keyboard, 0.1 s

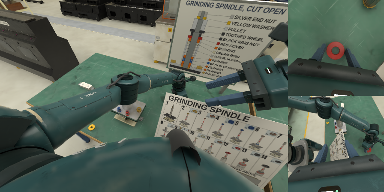R 179 221 195, -70 67 26, 34 0 94, 54. L 243 550 433, 40 92 4, 10 0 -100, 63. Base. Head 15 50. Camera 567, 0 77 64, 100 0 0

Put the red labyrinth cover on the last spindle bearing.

L> x12
